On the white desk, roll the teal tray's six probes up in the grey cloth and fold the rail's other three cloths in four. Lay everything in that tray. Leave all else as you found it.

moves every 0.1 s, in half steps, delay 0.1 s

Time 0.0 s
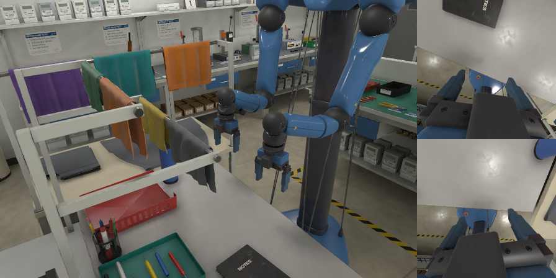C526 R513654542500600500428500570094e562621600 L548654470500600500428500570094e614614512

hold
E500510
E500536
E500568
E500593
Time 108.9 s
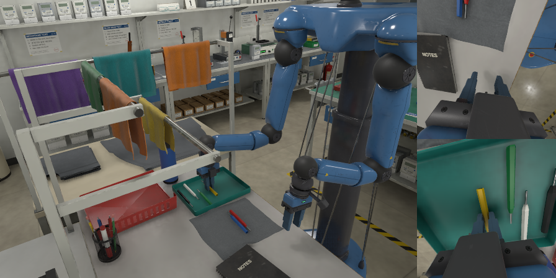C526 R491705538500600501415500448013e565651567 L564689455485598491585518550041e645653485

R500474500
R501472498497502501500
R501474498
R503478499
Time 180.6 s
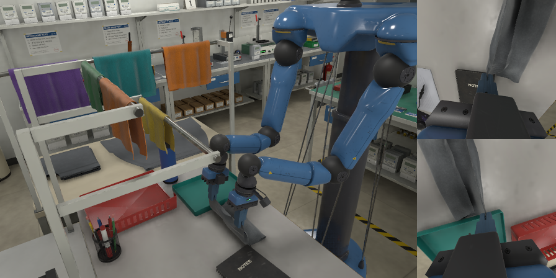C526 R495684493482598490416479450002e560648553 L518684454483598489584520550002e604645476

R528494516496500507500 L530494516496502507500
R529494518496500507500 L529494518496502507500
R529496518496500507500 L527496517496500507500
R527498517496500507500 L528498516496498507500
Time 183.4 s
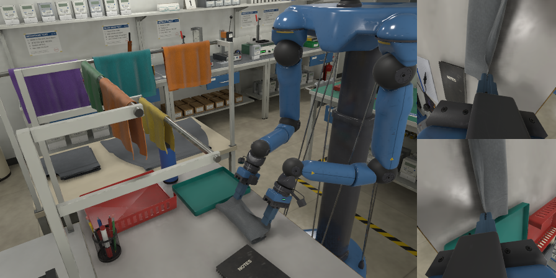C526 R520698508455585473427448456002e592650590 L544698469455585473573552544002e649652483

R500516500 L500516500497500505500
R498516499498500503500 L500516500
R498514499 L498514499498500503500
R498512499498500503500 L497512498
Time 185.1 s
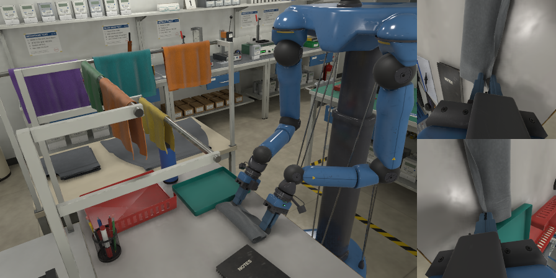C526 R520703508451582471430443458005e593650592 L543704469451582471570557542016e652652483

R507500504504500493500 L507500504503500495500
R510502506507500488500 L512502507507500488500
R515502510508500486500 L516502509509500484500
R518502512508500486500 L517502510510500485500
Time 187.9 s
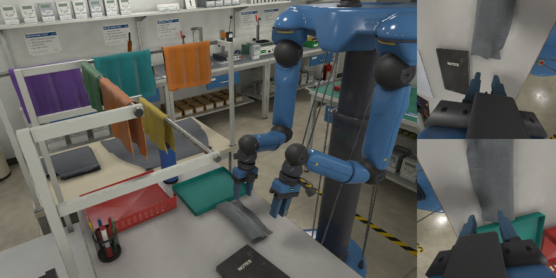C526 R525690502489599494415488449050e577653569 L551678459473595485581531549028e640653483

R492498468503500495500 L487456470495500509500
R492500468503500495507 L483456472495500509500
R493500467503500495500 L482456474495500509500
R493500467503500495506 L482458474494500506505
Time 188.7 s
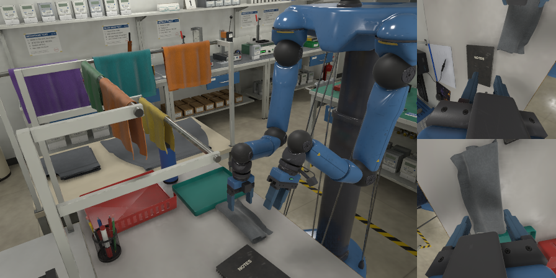C526 R522691488497600498414496449076e568650554 L543660447462590478577544547037e629652480

R494508469503500495500 L473462478496500507500
R493508471502500497500 L474466481496500507500
R496506482501500498500 L483478489
hold
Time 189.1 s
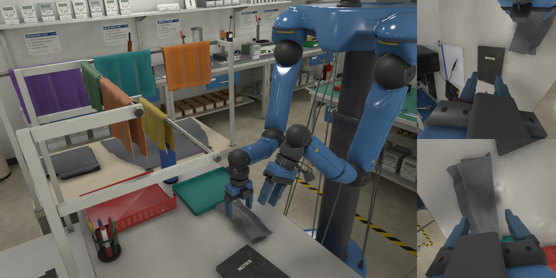C526 R520693481500600500414500449082e564648548 L538652442457587475574549545041e623651477

L500498500
hold
hold
hold
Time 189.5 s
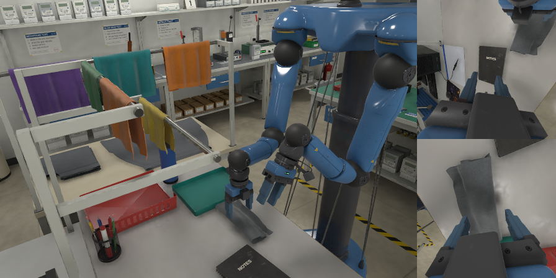C526 R521693481500600500414500449082e563648547 L538652442457587475574549545041e622651477

R502512501
R504526505
R504530505
R503526502
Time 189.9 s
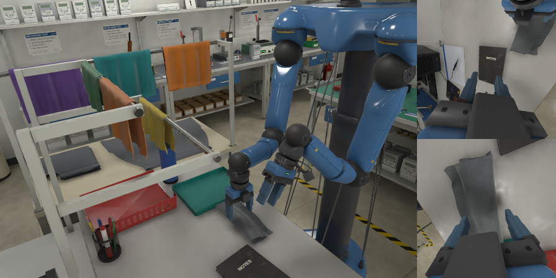C526 R521696482500600500414500449082e564648548 L538652442457587475574549545041e622651477

R503524502
R502522501
R502520501
R500518500500500500497
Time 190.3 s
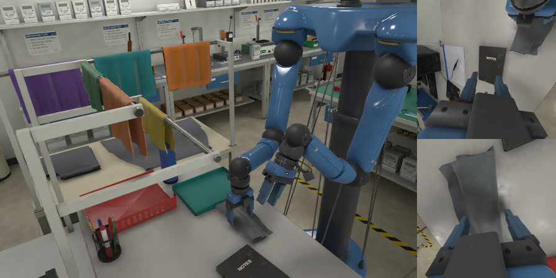C526 R521702482500600500414500449082e565648549 L538652442457587475574549545041e622651477

R502516501
R500514500
R500508500
hold
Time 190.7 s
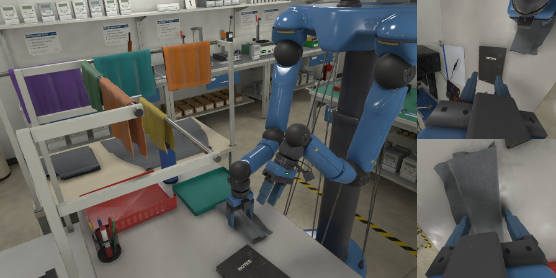C526 R522705482500600500414500449079e565648549 L538652442457587475574549545041e622651477

hold
hold
hold
R500500500500500500497
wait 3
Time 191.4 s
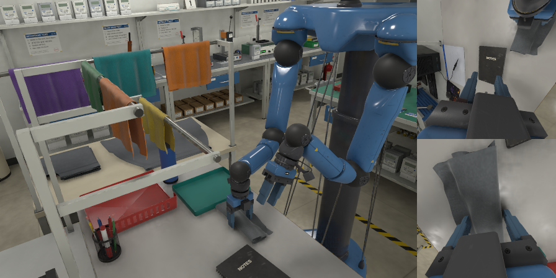C526 R522705482500600500414500449076e565648549 L538652442457587475574549545041e622651477

R500498500500500500497
hold
R500500500500500500497
hold
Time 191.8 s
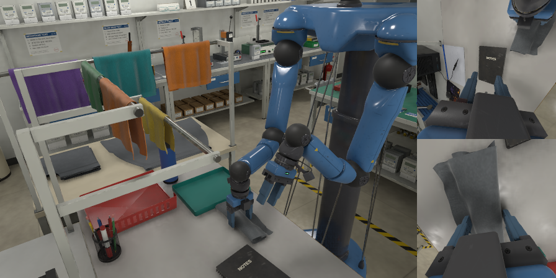C526 R521705482500600500414500449070e565648549 L538652442457587475574549545041e622651477

R502500501500500500497
hold
R500500500500500500497
hold
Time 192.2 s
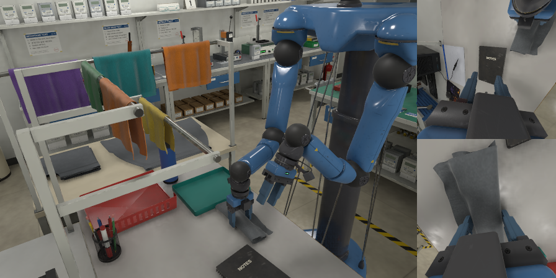C526 R522705482500600500414500449064e565648549 L538652442457587475574549545041e622651477

R500498500500500500497
hold
R500500500500500500497
hold
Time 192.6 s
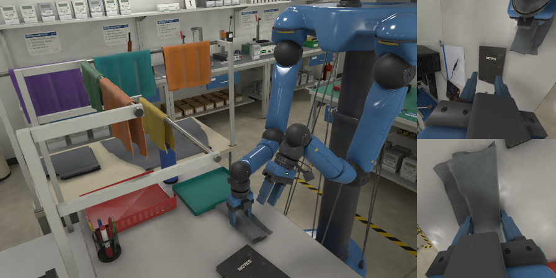C526 R522705482500600500414500449058e565648549 L538652442457587475574549545041e622651477

hold
hold
hold
hold
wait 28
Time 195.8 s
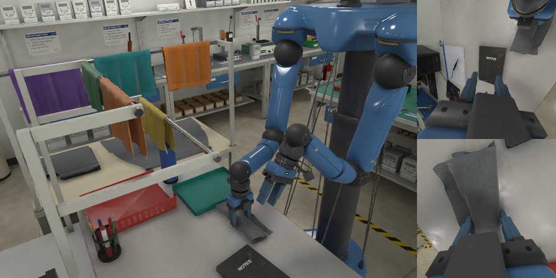C526 R521705482500600500414500449058e565648549 L538652442457587475574549545041e622651477

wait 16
R502500501500500500497
hold
hold
hold
R500498500500500500497
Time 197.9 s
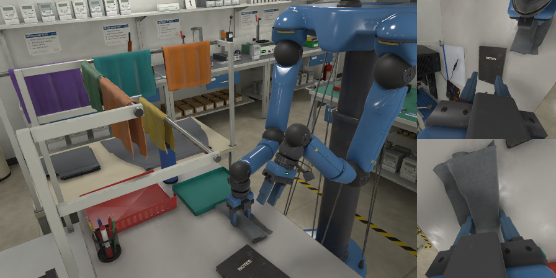C526 R522705482500600500414500449056e565648549 L538652442457587475574549545041e622651477

hold
hold
R500500500500500500497
hold
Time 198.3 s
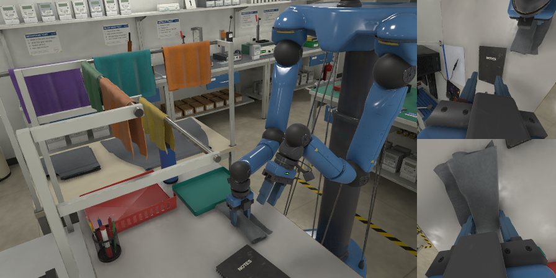C526 R522705482500600500414500449051e565648549 L538652442457587475574549545041e622651477

R500500500500500500497
hold
R500498500500500500497
hold
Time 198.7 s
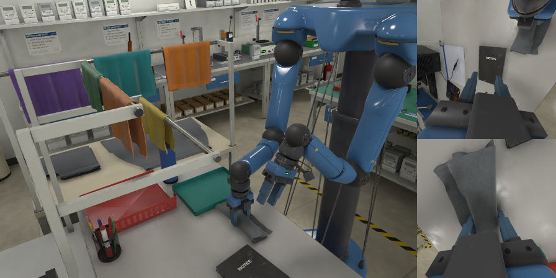C526 R522705482500600500414500449051e565648549 L538652442457587475574549545041e622651477

hold
hold
hold
hold
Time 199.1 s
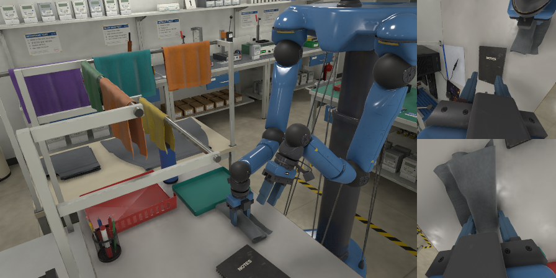C526 R522705482500600500414500449051e565648549 L538652442457587475574549545041e622651477

hold
hold
hold
hold
R499494502
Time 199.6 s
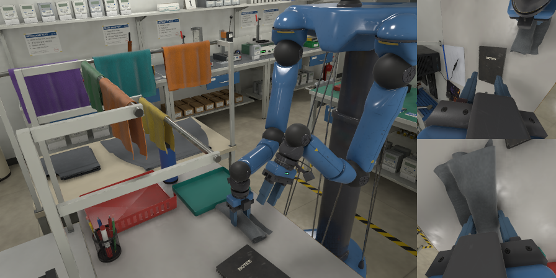C526 R522705482500600500414500449051e565648549 L538652442457587475574549545041e622651477

R501490503
R502486501
R500484500
R500482500499500502497
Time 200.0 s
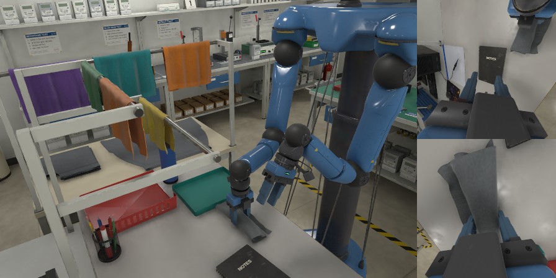C526 R522703482500600501414501449050e565648549 L538652442457587475574549545041e622651477

R499482502
R499478502500504500500
R499478502500506500497
R498478503500506500500
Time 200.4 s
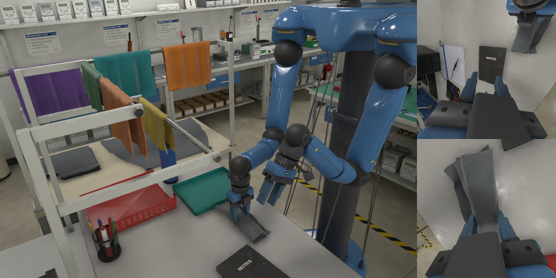C526 R521699482500600500414500450048e565648549 L538652442457587475574549545041e622651477

R497480505500508500497
R500484504
R501492503500502500497
hold
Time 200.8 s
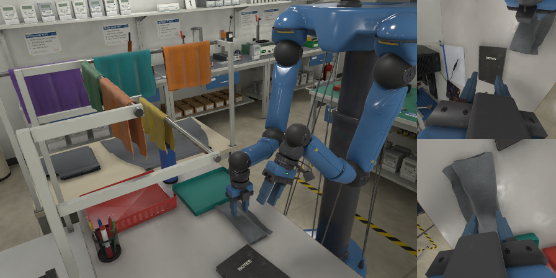C526 R521695483500600500411500454042e565648550 L538652442457587475574549545041e622651477

R500500500500500500497
hold
R500500500500500500497
hold
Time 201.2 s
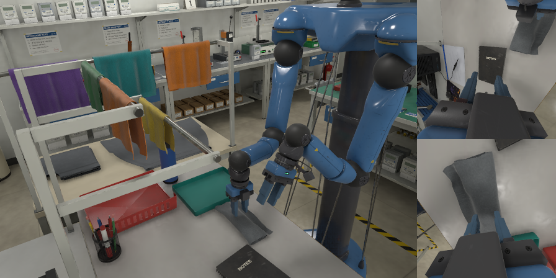C526 R521695483500600500411500454036e565648550 L538652442457587475574549545041e622651477

R500498500500500500497
hold
R500500500500500500497
hold
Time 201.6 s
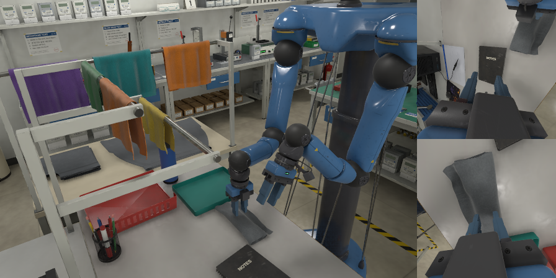C526 R521695483500600500411500454030e565648550 L538652442457587475574549545041e622651477

R500500500500500500497
hold
R502498501500500500497
hold
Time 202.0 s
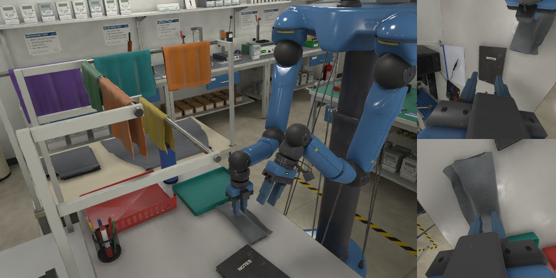C526 R521695483500600500411500454024e565648549 L538652442457587475574549545041e622651477

R500500500500500500497
hold
R500500500500500500497
hold
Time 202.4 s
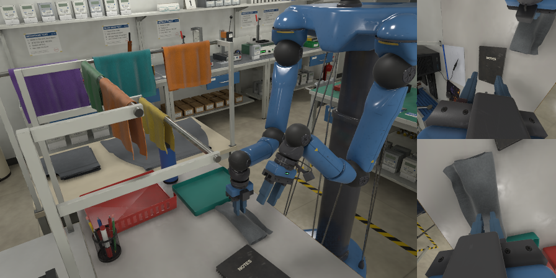C526 R521695483500600500411500454018e565648550 L538652442457587475574549545041e622651477

R500500500500500500497
hold
R500498500500500500497
hold
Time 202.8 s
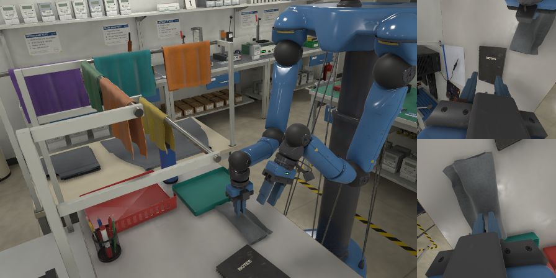C526 R521695483500600500411500454012e565648549 L538652442457587475574549545041e622651477

R500500500500500500497
hold
R500498500500500500522
R501498498500498500500
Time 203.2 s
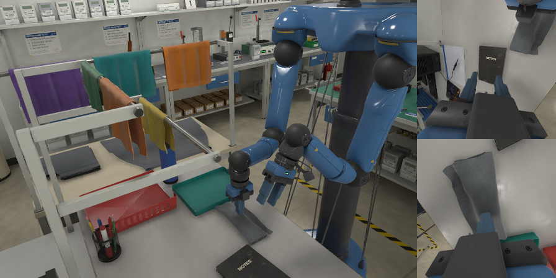C526 R521695483500600500411500454000e565648549 L538652442457587475574549545041e622651477

R501498498500496500540
R499498497500496500540
R500496496500496500540
R500498496500496500534
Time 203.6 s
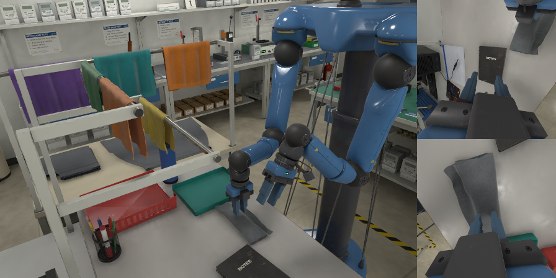C526 R521695483500600500412500452031e564648549 L538652442457587475574549545041e622651477

R501500498500496500540
R500500500500496500527
R500498500500496500500
R500500500
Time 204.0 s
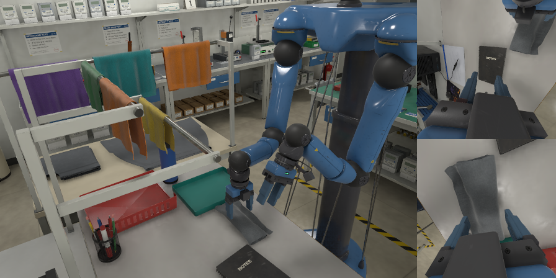C526 R521694482500600500414500449087e564648549 L538652442457587475574549545041e622651477

R500504500
R500506500
R500508500
R500510500
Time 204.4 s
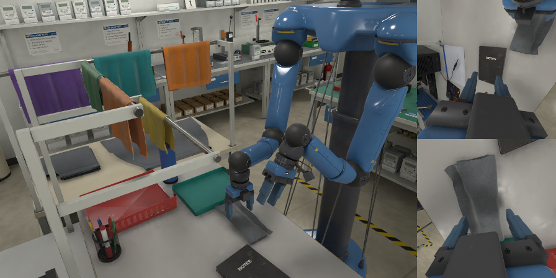C526 R521695482500600500414500449086e564648549 L538652442457587475574549545041e622651477

R500512500
R502514501
R502518501
R500522500
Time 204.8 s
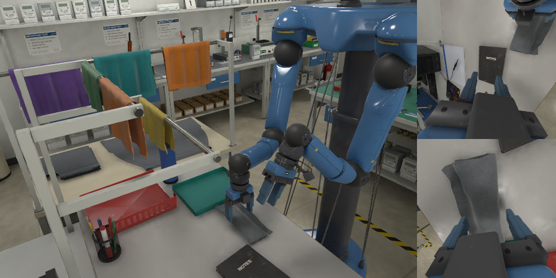C526 R521698482500600500414500449086e564648549 L538652442457587475574549545041e622651477

R500524500
R500526500
R500526500
R500518500
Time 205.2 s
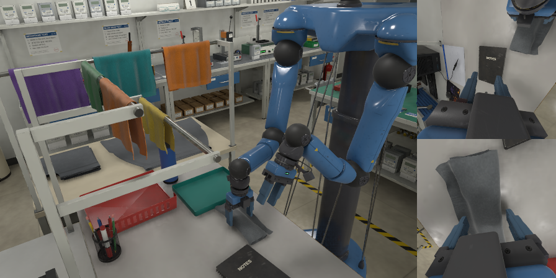C526 R521703482500600500414500449086e565648549 L538652442457587475574549545041e622651477

hold
hold
hold
R500500500500500500493
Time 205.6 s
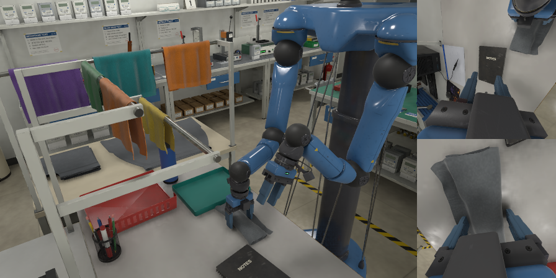C526 R521706482500600500414500449086e565648549 L538652442457587475574549545041e622651477

hold
hold
hold
R500500500500500500495
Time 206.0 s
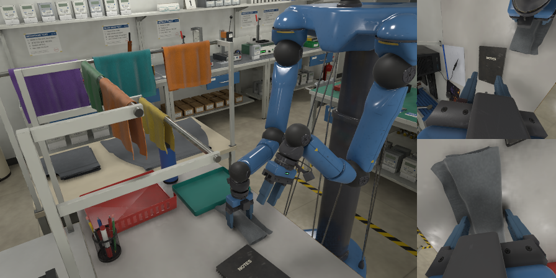C526 R521706482500600500414500449079e565648549 L538652442457587475574549545041e622651477

hold
R500500500500500500494
hold
hold
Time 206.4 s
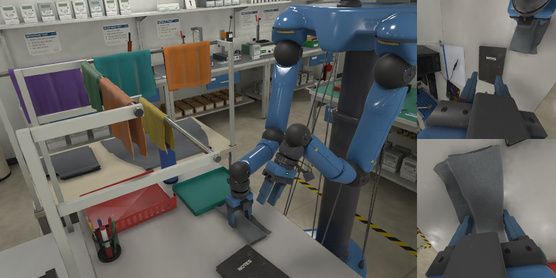C526 R521706482500600500414500449069e565648549 L538652442457587475574549545041e622651477

hold
R500500500500500500494
hold
hold
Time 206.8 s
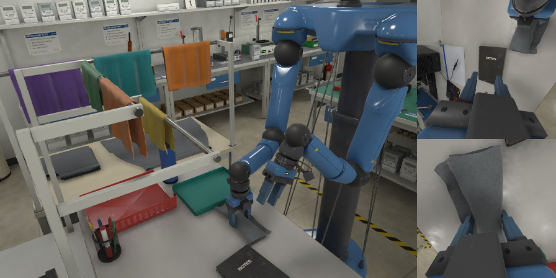C526 R521706482500600500414500449063e565648549 L538652442457587475574549545041e622651477

R500500500500500500495
hold
R500500500500500500497
hold
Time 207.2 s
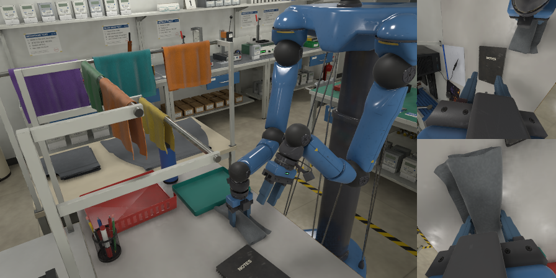C526 R521706482500600500414500449058e565648549 L538652442457587475574549545041e622651477

R500500500499500502497
hold
hold
R500500500500500500493
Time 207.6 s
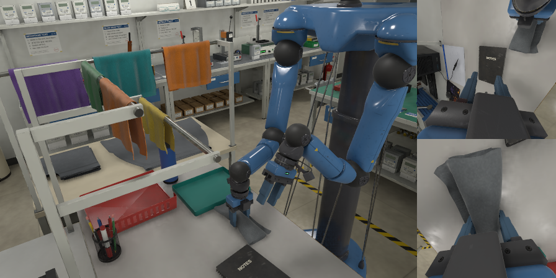C526 R521706482500600500414500449053e565648549 L538652442457587475574549545041e622651477

hold
hold
hold
R500500500500500500495
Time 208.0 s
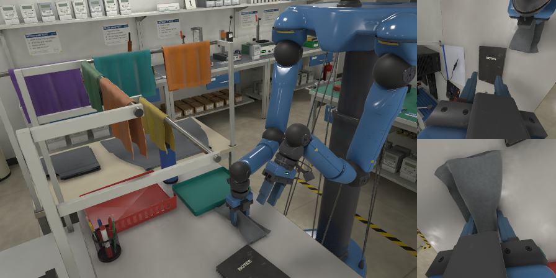C526 R521706482500600500414500449046e565648549 L538652442457587475574549545041e622651477

hold
R500500500500500500494
hold
hold
